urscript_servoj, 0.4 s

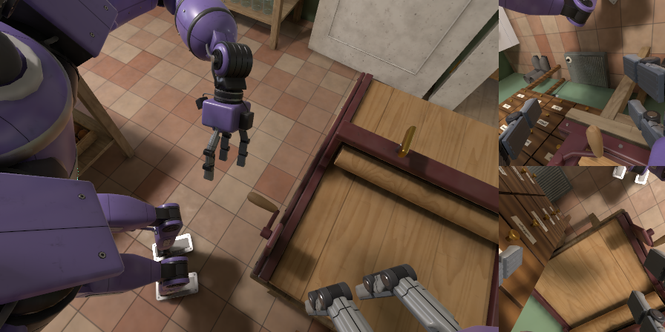R joints 64 126 -17 119 -54 93 -148, 400 -351 1177, 0 0 -100, 0 100 0, 128. L joints 61 73 -47 137 -85 64 -152, 324 47 892, -26 -54 -80, 58 58 -57, 103. Torso joints 420. Camera 304 -263 1467, 13 45 -88, 97 -25 2
servoj([1.1104, 2.1914, -0.3018, 2.0717, -0.9346, 1.6166, -2.5865]) # right
rq_move(0) # right
servoj([1.0570, 1.2690, -0.8184, 2.3952, -1.4867, 1.1117, -2.6602]) # left
rq_move(50) # left
set_torso([0.420])

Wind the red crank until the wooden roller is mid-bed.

halt
